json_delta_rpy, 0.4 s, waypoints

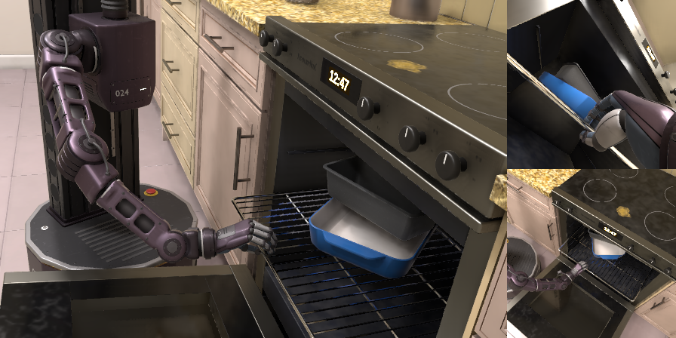R 646 5 -2, 50 69 -53, 31 42 85, 12, tips 13 26 104, 18 51 105, 3 51 105, -11 49 102, -24 48 92. Camera 1269 -696 638, -63 64 -44, 68 73 8

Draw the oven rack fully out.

{"arm": {"position": {"x": -4.9, "y": -10.8, "z": -1.1}, "rotation": {"roll": -0.5, "pitch": 0.8, "yaw": 0.3}, "grip": 0.01, "thumb": {"thumb_x": 4.1, "thumb_y": 34.0, "thumb_z": -16.6}, "index": {"index_x": -0.9, "index_y": -18.2, "index_z": -8.2}, "middle": {"middle_x": 0.9, "middle_y": -10.4, "middle_z": -5.0}, "ring": {"ring_x": 1.0, "ring_y": -6.4, "ring_z": -3.0}, "little": {"little_x": 0.1, "little_y": 0.6, "little_z": 0.0}}}
